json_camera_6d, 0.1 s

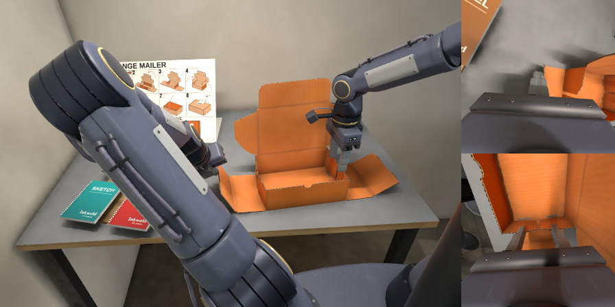R 299 19 828, 6 81 58, -11 -58 81, 54. L -43 50 853, 30 34 89, 91 -39 -16, 0. Base. Camera 596, -6 -81 -58
{"right": {"position": [0.299, 0.019, 0.828], "rotation": [-0.992, 0.113, -0.051, -0.107, -0.575, 0.811], "gripper": 0.054}, "left": {"position": [-0.043, 0.050, 0.853], "rotation": [-0.288, -0.856, 0.429, 0.909, -0.385, -0.157], "gripper": 0.000}, "base": [0.000, 0.000, 0.000]}

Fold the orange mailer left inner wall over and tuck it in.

{"right": {"position": [0.300, 0.026, 0.832], "rotation": [-0.993, 0.110, -0.052, -0.106, -0.569, 0.815], "gripper": 0.056}, "left": {"position": [-0.025, 0.026, 0.839], "rotation": [-0.292, -0.856, 0.426, 0.909, -0.387, -0.156], "gripper": 0.000}, "base": [0.000, 0.000, 0.000]}
